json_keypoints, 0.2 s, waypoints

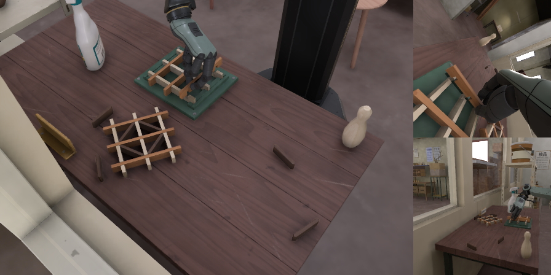R 567 -124 65, 43 1 -90, 12 99 7, 3, tips 19 45 148, 30 66 150, 8 67 149, -14 51 68. Base. Camera 1151 296 777, -50 -33 -80, -52 85 -2
{"arm": {"points": [514.5, -125.2, 172.9, 565.3, -135.4, 64.1, 568.1, -113.0, 65.6], "thumb": [19.3, 45.1, 148.2], "index": [30.1, 66.5, 150.1], "middle": [7.6, 67.3, 149.0], "ring": [-13.7, 51.3, 67.5]}, "base": [0.0, 0.0, 0.000]}

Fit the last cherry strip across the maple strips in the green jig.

{"arm": {"points": [513.7, -125.5, 167.4, 565.6, -134.1, 59.1, 568.1, -114.3, 60.6], "thumb": [23.6, 76.3, 134.6], "index": [27.0, 49.4, 142.2], "middle": [6.9, 54.0, 142.6], "ring": [-13.7, 50.9, 67.7]}}
